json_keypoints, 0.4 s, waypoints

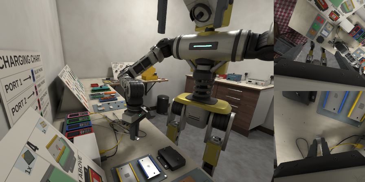R 404 -132 44, 1 0 -100, 99 16 0, 15. L 449 57 447, 0 0 -100, 0 -100 0, 110. Base. Camera 736 181 380, -71 -65 -28, -68 73 2
{"right": {"points": [403.3, -131.9, 164.3, 386.7, -135.0, 44.3, 421.1, -129.5, 44.4]}, "left": {"points": [449.2, 57.3, 567.0, 449.2, -7.8, 447.0, 449.1, 122.2, 446.9]}, "base": [0.0, 0.0, 0.000]}

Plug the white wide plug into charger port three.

{"right": {"points": [428.8, -146.7, 179.7, 419.6, -142.1, 59.8, 437.3, -151.4, 59.7]}, "left": {"points": [449.7, 57.9, 566.5, 449.7, -7.1, 446.5, 449.6, 122.9, 446.5]}, "base": [-0.7, 0.1, 0.000]}
